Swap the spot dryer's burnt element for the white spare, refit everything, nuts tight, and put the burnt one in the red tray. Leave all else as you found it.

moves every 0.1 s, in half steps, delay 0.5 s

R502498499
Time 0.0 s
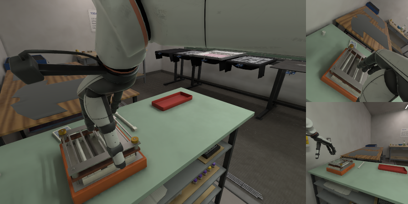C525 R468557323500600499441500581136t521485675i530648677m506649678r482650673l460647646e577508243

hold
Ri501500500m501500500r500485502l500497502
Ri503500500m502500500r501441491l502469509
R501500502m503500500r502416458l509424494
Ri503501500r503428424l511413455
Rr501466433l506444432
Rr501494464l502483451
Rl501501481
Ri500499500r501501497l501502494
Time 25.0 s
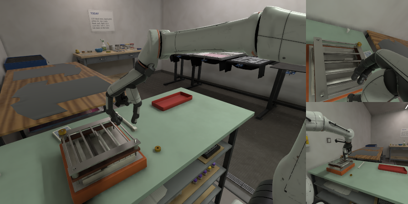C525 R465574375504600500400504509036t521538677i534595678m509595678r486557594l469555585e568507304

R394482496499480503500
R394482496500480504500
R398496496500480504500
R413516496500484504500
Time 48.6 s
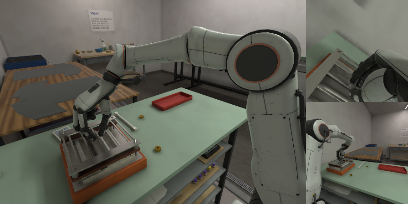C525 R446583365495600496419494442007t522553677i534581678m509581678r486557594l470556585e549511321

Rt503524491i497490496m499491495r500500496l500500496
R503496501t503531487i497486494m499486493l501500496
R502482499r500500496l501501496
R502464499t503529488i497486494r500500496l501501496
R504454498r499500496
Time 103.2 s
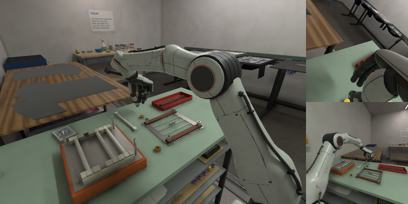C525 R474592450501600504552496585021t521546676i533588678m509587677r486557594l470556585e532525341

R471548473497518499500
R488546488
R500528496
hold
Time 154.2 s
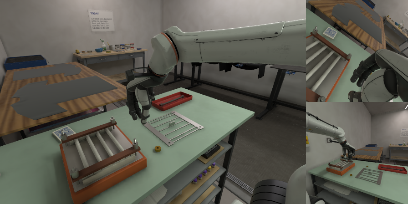C525 R487573379499600500442500581022t521545676i534588678m509588678r486557593l469555585e588510286

R565512579504502500500
R559526570
R553542562
R540560548
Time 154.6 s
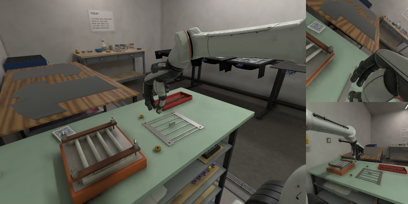C525 R503573400498600502442497581022t521545676i534588678m509588678r486557593l469555585e578508286

R527570532
R514574518503500501500
R508572508
R503564501
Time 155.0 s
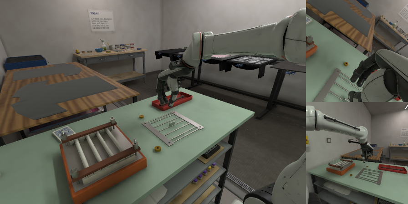C525 R516577417497600503442496581022t521545676i534588678m509588678r486557593l469555585e572507294

R499552498502502499500
R498530496
hold
hold
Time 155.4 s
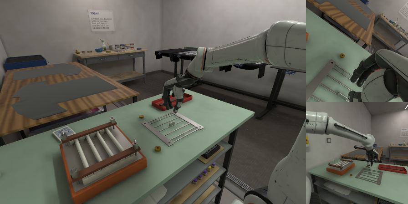C525 R521589424496600503442496581022t521545676i534588678m509588678r486557593l469555585e571507299

hold
hold
hold
R499498498
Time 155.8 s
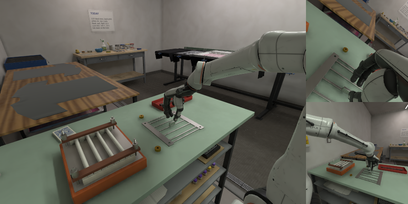C525 R522601424497600504443495582022t521545676i534588678m509588678r486557593l469555585e570507302

hold
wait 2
R501518497
R502536499
R500542500
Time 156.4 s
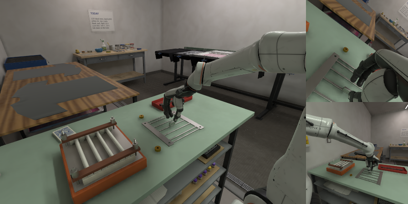C525 R522600424497600504443495582022t521545676i534588678m509588678r486557593l469555585e570507301

R500534500
R501520497
hold
hold
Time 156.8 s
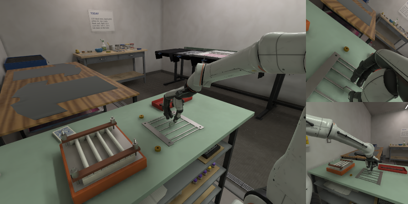C525 R522604424497600504443495582022t521545676i534588678m509588678r486557593l469555585e570507303

hold
R500498500t500504500i500495500m500496500
hold
Rt500504500i500495500m500496500
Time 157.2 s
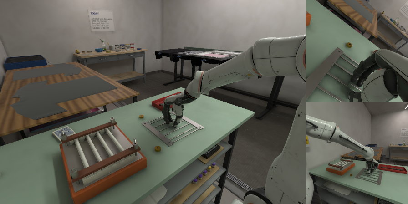C525 R522609423497600504443495582022t521545676i534588678m509588678r486557593l469555585e569507304

Rt500504500i500494500m500496500
Ri500495500m500496500
Rt500504500i500494500m500496500
Rt500504500i500494500m500495500
Rt500504500i500499499m500496500
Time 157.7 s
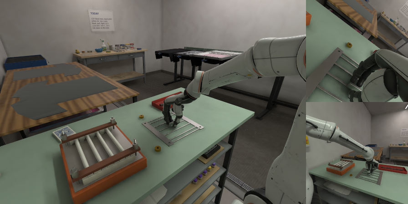C525 R522609424497600504443495582015t521548676i534584678m509584678r486557593l469555585e569507304

Rt500501500i499500499m500495500
Rt500505498i499494498m500498499
Rt501516494i498488497m499493496r500500497l501501497
Rt503527489i496483494m499488493r500500496l501501496
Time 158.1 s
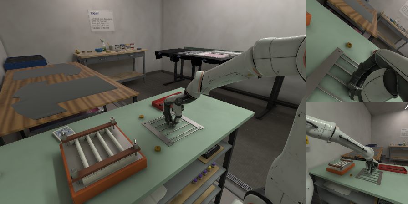C525 R521609424497600504443495582006t522552676i534578679m509580678r486557593l469555585e569507304

R502490499t503530488i496484494m499487493r500500496
R502474499r500500496l501501496
R500460500r500501496
R500454500r500501496l501501497
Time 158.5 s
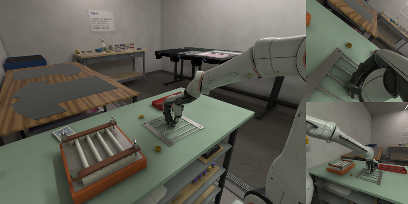C525 R521609424497600504443495582003t522553676i534577678m509577678r486557593l469555585e569507304

R500464500r500501496l500501497
R502482499
Rr500501496l500501497
hold
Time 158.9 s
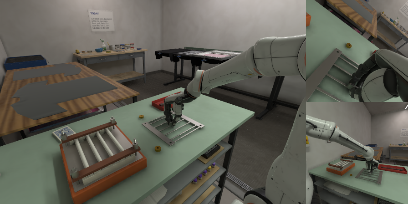C525 R522606423497600504443495582000t521554676i535575678m509576677r486557588l470557580e570507303

Rt504530488r500501497l500501497
R499484498500498500500
R497460497r499502498
R489432490500494500500
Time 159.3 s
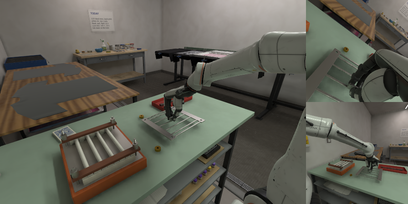C525 R522601423497600504443495582000t521554676i535575678m509576677r486558584l470558576e570507301

R473414479500484500500
R458416468500476500500
R442432457500468500500
R435456450499462503500
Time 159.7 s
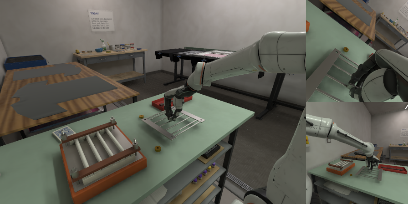C525 R521600423497600504442495582000t521554676i535575678m509576677r486559581l469559573e570507301

R431472447499460503500
R432482449499460503500
R432486449497462503500
R432488449496462502500
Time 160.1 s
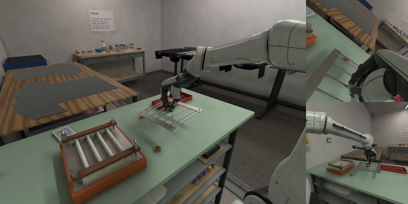C525 R515582418496600504432494573000t521555676i535575678m509576677r485560580l469559573e572507296

R432488449496460502500
R433486451497460503500
R432486449497462503500
R432486449497462503500
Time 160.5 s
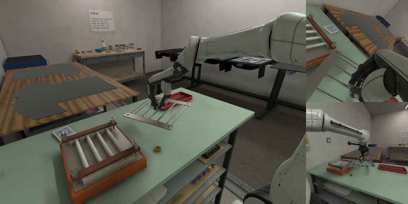C525 R502577408495600504416494553000t521555676i535575678m509577677r485560580l469559573e572507296

R432486449497462503500
R432488449497460503500
R431488447499460503500
R432488449499462503500
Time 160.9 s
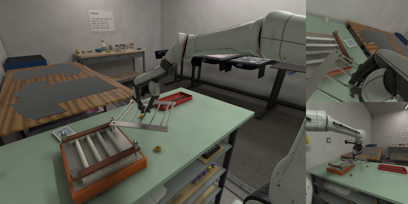C525 R485574396494600501403494524000t521555676i535575678m509577677r485560580l469559573e570507302

R434486448497462503500
R432486449496462502500
R433486451496462502500
R438498453496464502500
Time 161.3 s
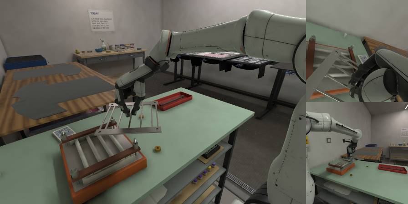C525 R473572386494600499400494499000t521555676i535575678m509576677r485560580l469559573e567507306

R444516457497468503500
R458532468497476503500
R479538483499488503500
R496532495498496501500
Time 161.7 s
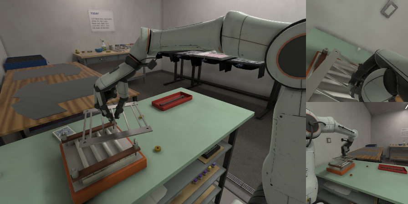C525 R456569373494600497406494467000t521555676i535575678m509577677r485560580l469559573e558509316

hold
R504500500
R504496498
hold
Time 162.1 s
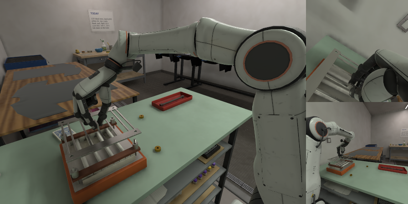C525 R446573365495600495414493449000t521555676i535575678m509577677r485560580l469559573e551510320

hold
hold
R504496500
hold
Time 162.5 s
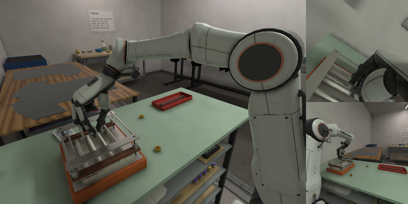C525 R445577365495600494415492447000t521555676i535575678m509577677r485560580l469559573e550511321

hold
R504496498
hold
hold
R503500501
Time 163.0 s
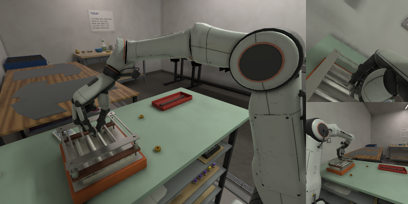C525 R445577365495600494415492447000t521555676i535575678m509577677r485560580l469559573e550511321

R503504501t505530488m499487493r500501499
R503508501
R504508498
hold
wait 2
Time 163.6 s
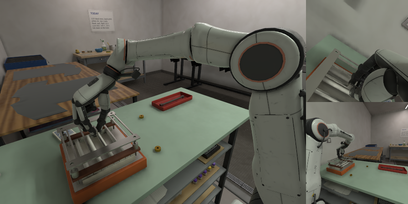C525 R445578365495600494415492447000t521555676i535575678m509577677r485560580l469559573e550511321

hold
R502502499
R503508501
R503514501
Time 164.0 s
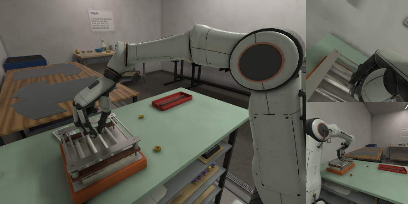C525 R445580365495600494415492447000t522555676i535575678m509577677r486561579l469559573e550511321

R502514499
R502508499
hold
hold
Rt503515495i497492497m499493497
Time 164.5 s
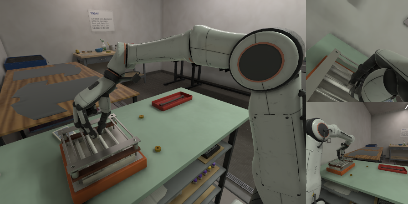C525 R445581365495600494415492447000t522555676i535575678m509577677r486561579l469559573e550511321

Rt499500500i500499500m500499500
Rt500499500i500501500m500501500
Rt500499500i500502500m500502500
Rt500499499i500502499m500502499
Rt500498499i500503499m500503499
Rt500498500i500504500m500501500r500499502l500499502
R504486498t500493500i500509500m500506500l500500504
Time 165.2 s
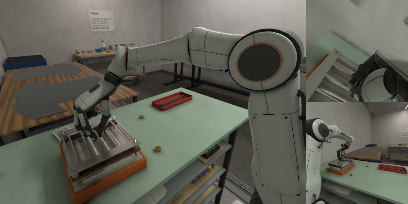C525 R445583365495600494415492447002t521553676i535576679m509577678r486561579l469559573e550511321

R504470498t500489501i499513500m500511501r500497508l501497507
R504456500t500487501i499514500m500514501r500498506l501499504
R504450500t500492500i499509500r500499504l502496505
R523450503500504500500m500505500r500500503l501498504
